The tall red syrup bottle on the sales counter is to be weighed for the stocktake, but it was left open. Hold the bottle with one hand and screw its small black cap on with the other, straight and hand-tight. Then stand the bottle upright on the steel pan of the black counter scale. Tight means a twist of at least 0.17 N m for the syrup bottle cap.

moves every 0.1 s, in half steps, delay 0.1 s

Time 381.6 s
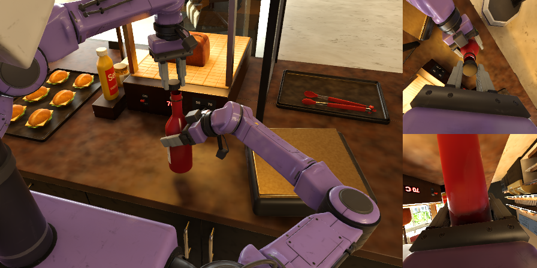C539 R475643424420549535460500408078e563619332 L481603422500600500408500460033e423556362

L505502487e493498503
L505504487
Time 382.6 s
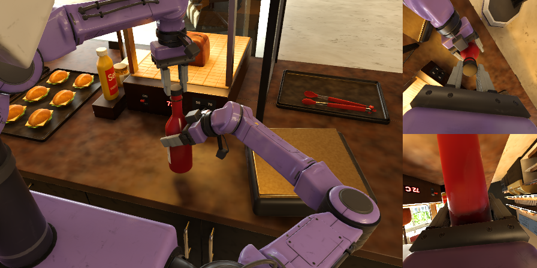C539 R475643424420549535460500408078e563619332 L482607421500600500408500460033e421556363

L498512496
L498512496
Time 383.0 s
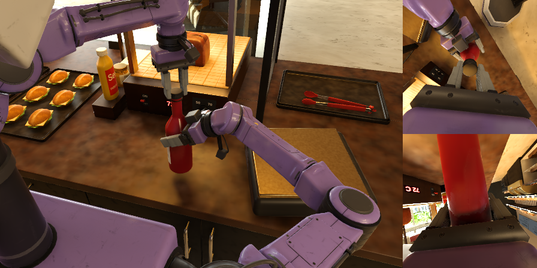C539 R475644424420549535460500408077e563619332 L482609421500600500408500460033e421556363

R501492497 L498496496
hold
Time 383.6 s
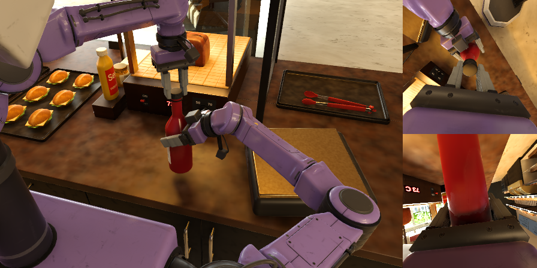C539 R475644424420549535460500408078e563619332 L482608421500600500408500460033e421556363

L499500498
L498502496
L498504496500514500500
L498504496500542500500
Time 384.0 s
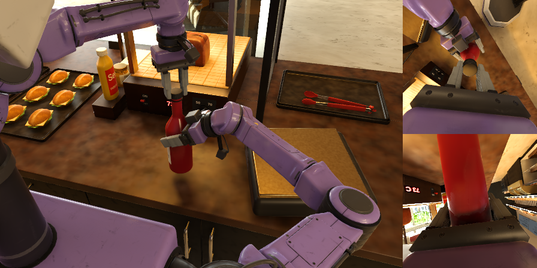C539 R476644424420549535460500408078e563619332 L482609421500600500408500460033e421556363

L498504496500580500500
L498502496500614500500
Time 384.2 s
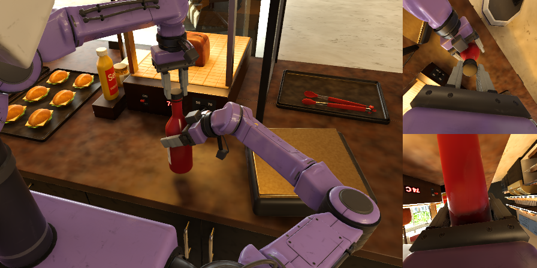C539 R476644424420549535460500408078e563619332 L482609421500600500405500470033e420556363

L498502496500638500500
L498502496500650500500
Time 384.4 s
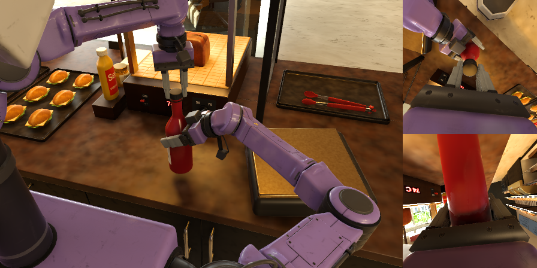C539 R475644424420549535460501408078e563619332 L482609421500600500400500500033e418556365

L498502496500656500500
L498502496500658500500
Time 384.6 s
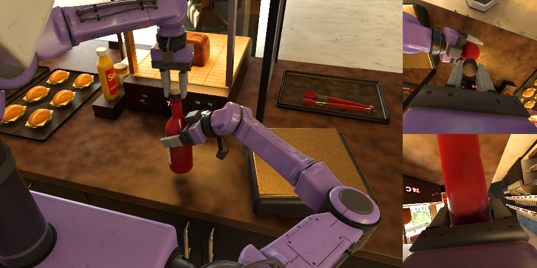C539 R475644424420549535460501408078e563619332 L482609421500600500408500538033e417557367

L498502496500658500500
L498502496500658500500
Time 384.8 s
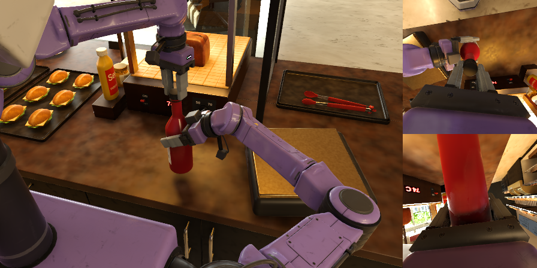C539 R475644424420549535460501408078e563619332 L482609421500600500431500573033e415558369

L498504496500658500500
L499502498500658500500
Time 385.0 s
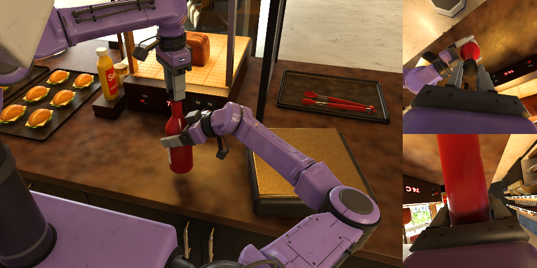C539 R475644424420549535460501408078e563619332 L482609421500600500466500594033e414559371

L498502496500658500500
L499502498500658500500
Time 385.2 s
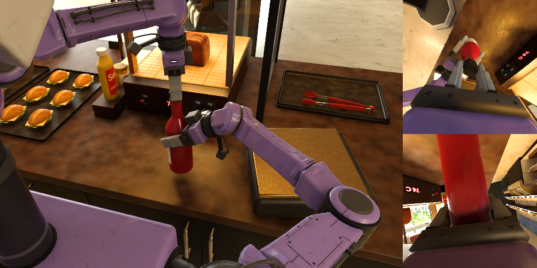C539 R475644424420549535460500408078e563619332 L482609421500600500507500600033e412561373

L498502496500658500500
R500494496 L498502496500658500500
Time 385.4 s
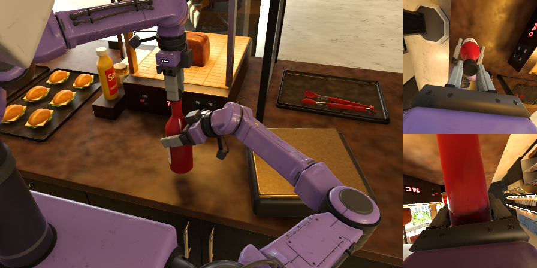C539 R476644424420549535460500409078e563619332 L482609421500600500547500588033e411563375

L498502496500658500500
L498502496500658500500
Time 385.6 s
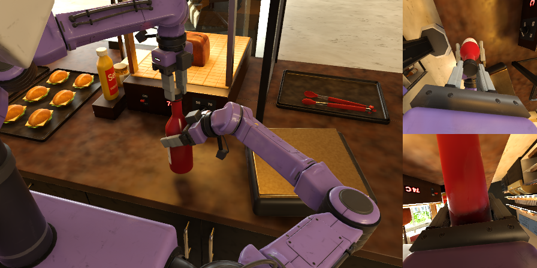C539 R476644424420549535460500409078e563619332 L482609421500600500579500562033e410565377

L498502496500658500500
L499502498500658500500
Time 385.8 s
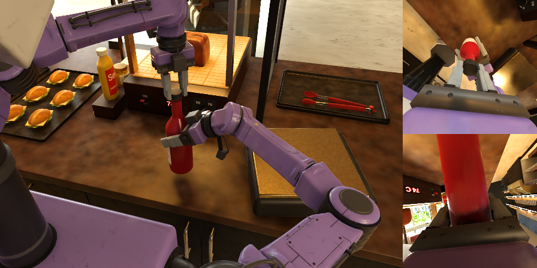C539 R475644424420549535460500409078e563619332 L482609421500600500597500524033e410567379

L499502498500654500500
L499502498500648500500
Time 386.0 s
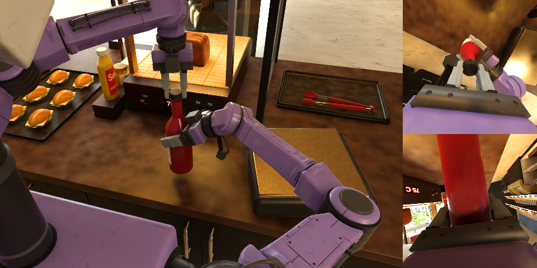C539 R476644424420549535460500409078e563619332 L482609421500600500599500483033e409569381

L498502496500634500500
L498502496500616500500
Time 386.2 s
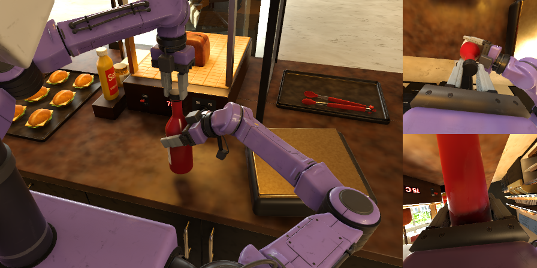C539 R476644424420548535460500409078e563619332 L482609421500600500585500447033e409571382

L498502496500596500500
L498502496500576500500
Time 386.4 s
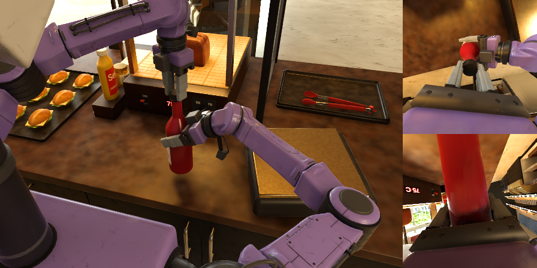C539 R476644424420549535459500409078e563619332 L482610421500600500565500424033e409573383

L499502498500558500500
L499502498500542500500
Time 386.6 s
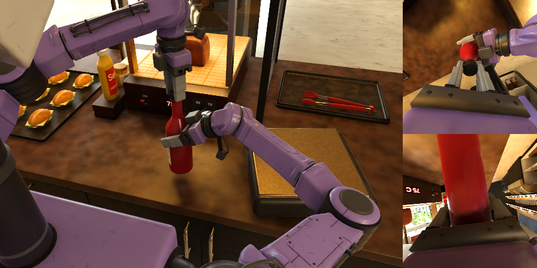C539 R475644424420549536459500409078e563619332 L482610421500600500549500413033e409574384

L499502498500530500500
hold
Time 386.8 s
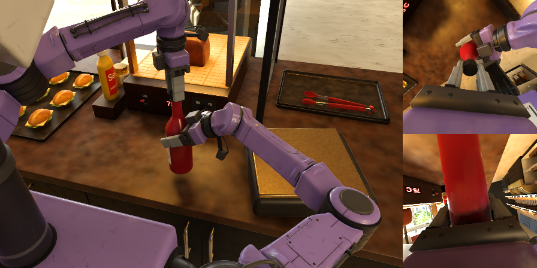C539 R476644424420549536459500409078e563619332 L482610421500600500539500408033e409575384

hold
L498500496
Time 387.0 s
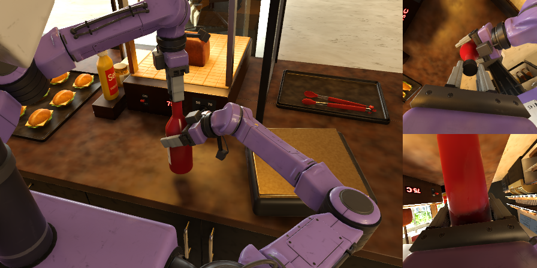C539 R476644424420549536459500409077e563619332 L482610421500600500535500406033e409575384

hold
hold
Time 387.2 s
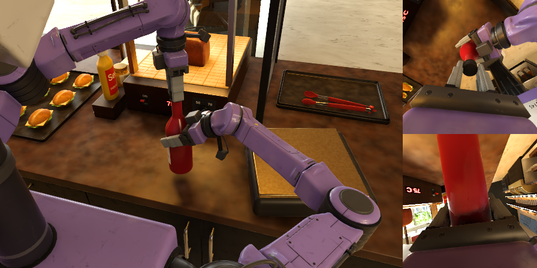C539 R476644424420549536459500409077e563619332 L482610421500600500535500406033e409575384

L498500496500504500529
hold
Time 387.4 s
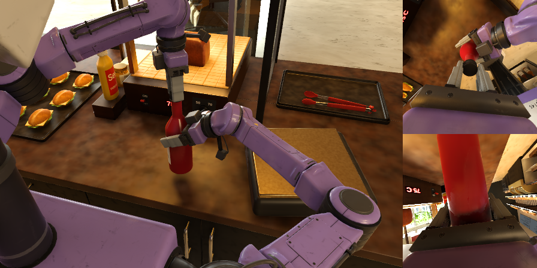C539 R475644424420549535459500409077e563619332 L482610421500600500534500406053e409575384

L498500496500502500500
hold
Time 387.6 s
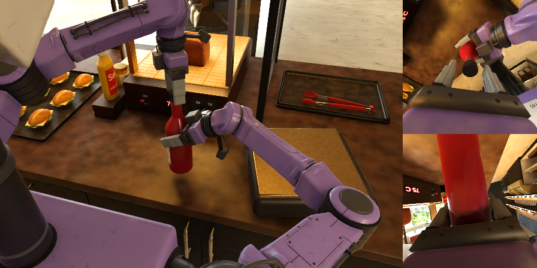C539 R475644424420549535460500408077e563619332 L482610421500600500533500406062e408575384

L498490496
L497472497
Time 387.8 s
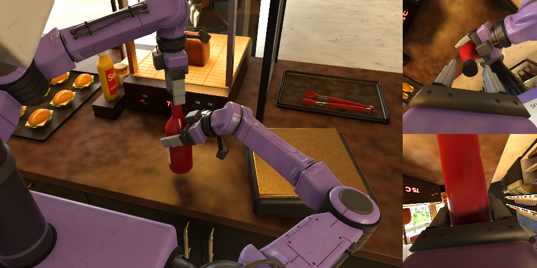C539 R475644424420549535460500408077e563619332 L482610421500600500534500406062e409575384

L489446500
L473420502
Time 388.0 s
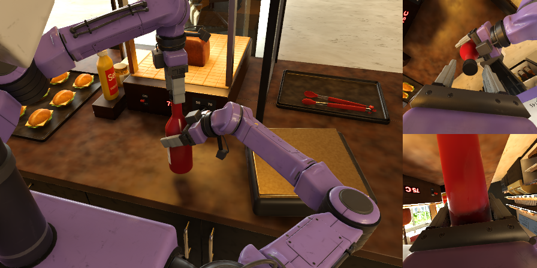C539 R475644424420549535460500408077e563619332 L481607421500600500534500406062e409574384

R503484497500502500500 L455402507
R506462498500508500500 L435398511
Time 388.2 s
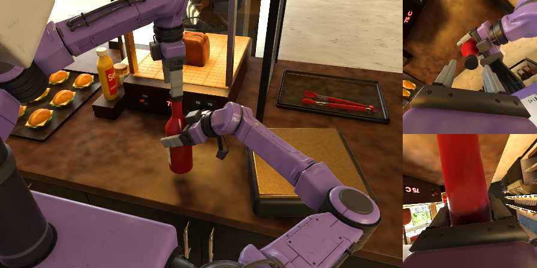C539 R476644424420549535460500408077e563619332 L479600422500600500533500406062e409571382

R522436500502516499500 L420404515
R548410500502524499500 L408414518
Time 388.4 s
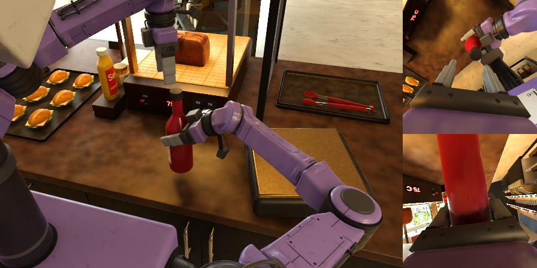C539 R476640424421549537457500410077e564617332 L474592423500600500534500406062e407567380

R579400498502530499500 L402428519
R608404495500532500500 L406444519
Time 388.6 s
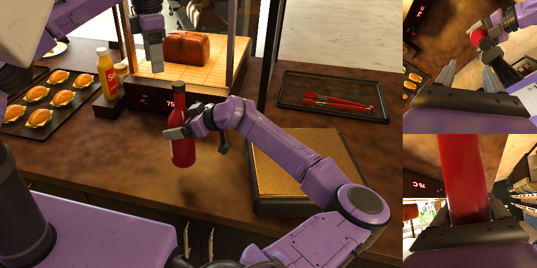C539 R481633424424549543450500413077e566613328 L466586425500600500534500406062e403565380

R628418495500532500500 L415460515
R640436494500530500500 L430476514
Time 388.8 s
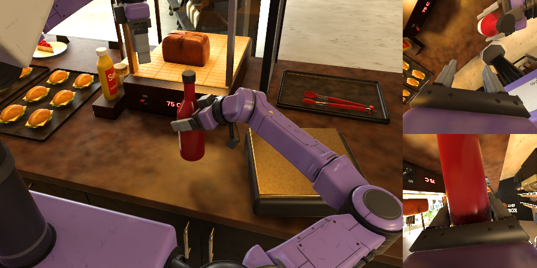C539 R490627423429549550443500418077e570609323 L459583427501600500534500406062e399563379

R647450494500528500500 L444484510
R651462494502528499500 L455492507
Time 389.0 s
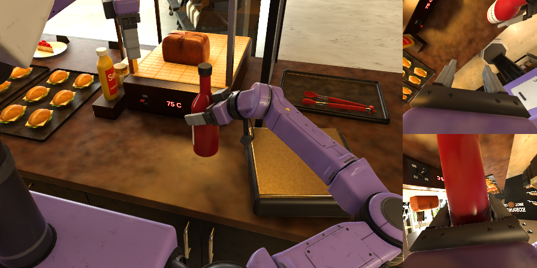C539 R501623423433549555437500423077e573608317 L454581428500600500533500406062e396562379

R653472494502526499500 L469496504
R653480494503526501500 L481498501
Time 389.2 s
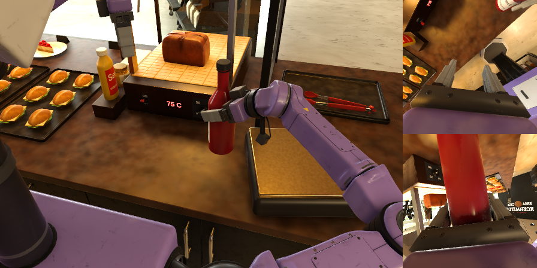C539 R513621423437549560431500427077e575607311 L452581429500600500533500406062e393562380

R655486493501526502500
R657494492500526500500
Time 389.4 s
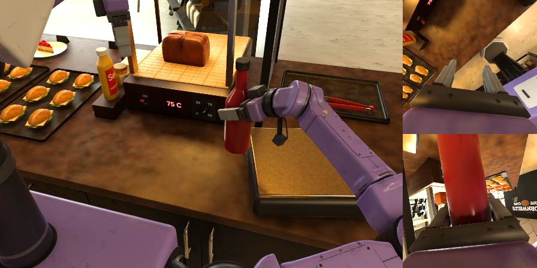C539 R524620422441549564427500432077e577607306 L451581429500600500534500406062e393562380

R657504492500528500500
R655512493500530500500 L498498496
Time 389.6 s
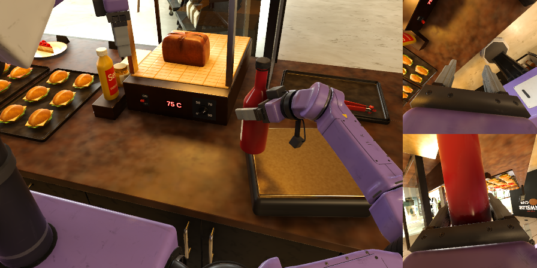C539 R537620421446549568422500437077e578606302 L451581429500600500534500406062e393562380

R646520492500532500500
R631526492500532500500
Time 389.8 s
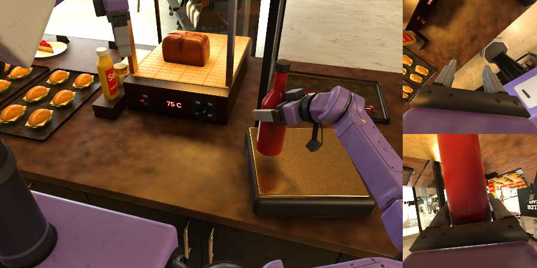C539 R548622421451549572417500444077e578607298 L451581429500600500534500406062e393562380

R607532493500530500500
R578534494500526500500
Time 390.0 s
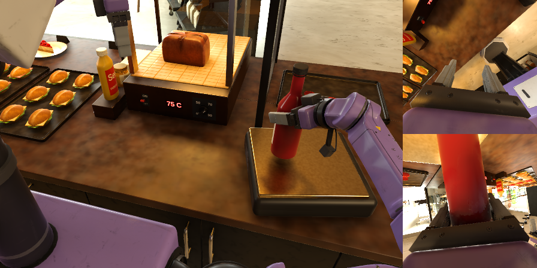C539 R558624420457549576413500451077e579607295 L451581429500600500534500406062e393562380

R550530497500522500500
R527524498500518500500
